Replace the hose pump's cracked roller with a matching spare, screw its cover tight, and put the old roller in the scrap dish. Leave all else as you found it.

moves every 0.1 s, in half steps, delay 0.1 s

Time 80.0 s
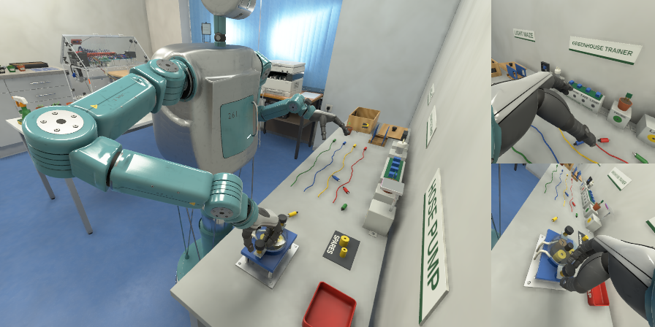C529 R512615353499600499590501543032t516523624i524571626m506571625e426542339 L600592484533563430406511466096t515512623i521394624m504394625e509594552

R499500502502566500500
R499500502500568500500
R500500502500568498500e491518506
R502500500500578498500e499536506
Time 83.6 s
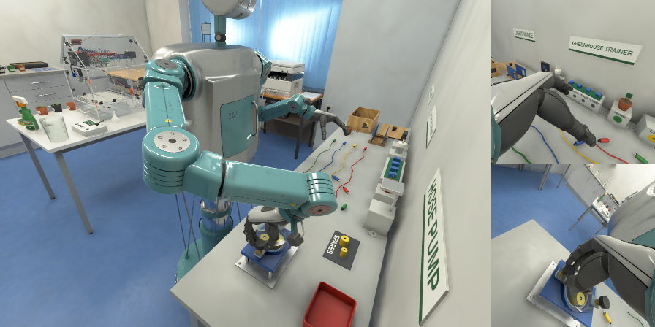C529 R513615354501600501415500552020t516529624i524564625m506564625e467550341 L600592484533563430407511466096t515512623i521394624m504394625e509594552

R498500500498474500500t499499500m500501500
Rt499499500i500502500m500502500
R500500500t499498500i500503500m500503500
R500500500500500500500t499496500i500505500m500505500
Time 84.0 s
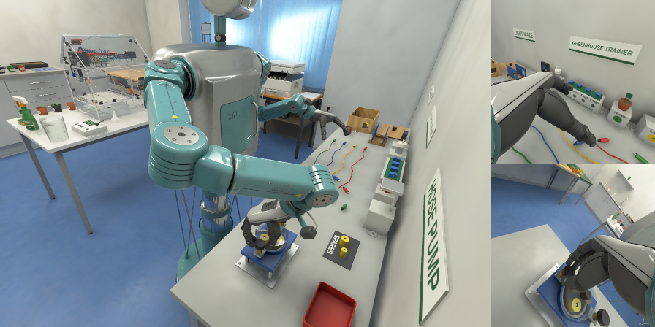C529 R512615354500600500407500536024t516527624i524566625m506566625e471547342 L600592484533563430407511466096t515512623i521394624m504394625e509594552

Rt499495500i500504500
Rt500497500
R500500500500510500500t500499500
R500500500500526500500
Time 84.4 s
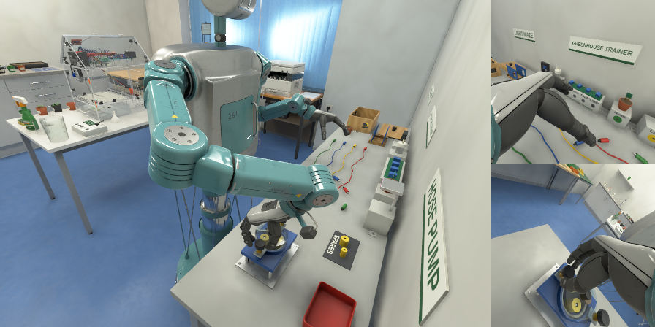C529 R512615354500600500407500537032t515523624i524570625m507570625e471547342 L600592484533563430407511466096t515512623i521394624m504394625e509594552

R500500500500554500500
R500500498500586500500e462502489
R500502498500606500500
R500500498500612500500
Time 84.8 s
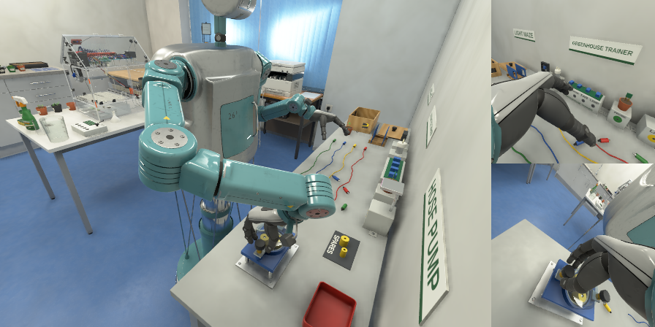C529 R512615354500600500434500575032t515523624i524570625m507570625e467548340 L600592484533563430406511466096t515512623i521394624m504394625e509594553

R500500498501612498500e414494484
R500500498501612498500
R498500500500612500500
R498500500500612500500
